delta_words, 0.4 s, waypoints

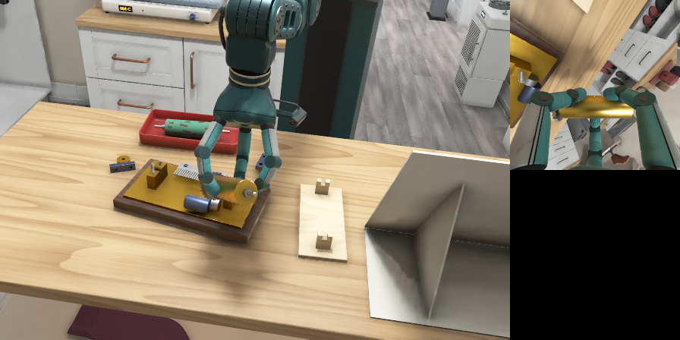R 0 441 555, -7 80 -59, -7 -59 -80, 38, tips 0 -24 150, 21 12 150, -30 17 152. Base. Camera 576, 4 59 81, 100 -6 0

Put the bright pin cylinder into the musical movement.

R left 28 up 3 away 5 tipaway 5 cw 27 tipright 14 close 15t500509496i488493495m522487490 B500500500
